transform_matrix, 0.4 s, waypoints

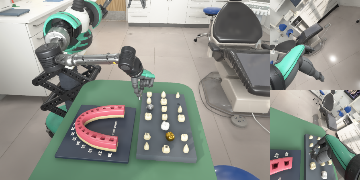R 525 -494 117, 1 -1 -100, 46 89 0, 3, tips 15 32 124, 17 56 126, 6 45 63, -10 43 56, -22 42 51. L 408 435 278, 0 0 -100, -100 0 0, 96, tips 15 12 123, 21 -106 124, 4 -106 125, -13 -107 122, -28 -104 102. Base. Camera 584 -1186 584, -10 83 -55, 99 11 -1
right matrix: -0.890 0.455 0.008 0.525 0.455 0.890 -0.007 -0.494 -0.010 -0.002 -1.000 0.117; gripper: 0.003; thumb: 0.015 0.032 0.124; index: 0.017 0.056 0.126; middle: 0.006 0.045 0.063; ring: -0.010 0.043 0.056; little: -0.022 0.042 0.051
left matrix: 0.001 -1.000 0.003 0.408 -1.000 -0.001 -0.003 0.435 0.003 -0.003 -1.000 0.278; gripper: 0.096; thumb: 0.015 0.012 0.123; index: 0.021 -0.106 0.124; middle: 0.004 -0.106 0.125; ring: -0.013 -0.107 0.122; little: -0.028 -0.104 0.102
base: 0.000 0.000 0.000

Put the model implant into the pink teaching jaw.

right matrix: -0.988 0.152 0.000 0.466 0.152 0.988 -0.003 -0.510 -0.001 -0.003 -1.000 0.117; gripper: 0.000; thumb: 0.017 0.048 0.119; index: 0.019 0.041 0.119; little: -0.021 0.042 0.051
left matrix: 0.000 -1.000 -0.001 0.408 -1.000 0.000 -0.001 0.435 0.001 0.001 -1.000 0.279
